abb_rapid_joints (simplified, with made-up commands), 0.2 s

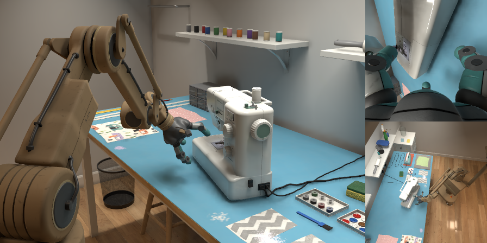R joints -2 56 132 -39 67 -97, 769 -104 115, 40 -57 -72, -13 74 -66, 111, tips 0 -66 120, 57 33 120, -57 33 120. Torso joints 47. Camera -442 -365 600, 93 22 -31, 23 -97 -2
MoveAbsJ [-1.7,56.1,131.9,-38.7,67.4,-96.8], v10, fine, tool0;
g_MoveTo 111.1;
Set_thumb [0.0,-66.5,119.8];
Set_index [57.2,33.0,120.0];
Set_middle [-56.7,32.7,119.9];
Set_torso [47.5];

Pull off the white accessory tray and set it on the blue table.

MoveAbsJ [-1.9,59.5,127.7,-38.4,69.8,-105.2], v100, fine, tool0;
g_MoveTo 111.2;
Set_thumb [0.0,-66.0,119.7];
Set_index [56.9,32.9,119.8];
Set_middle [-56.9,32.9,119.9];
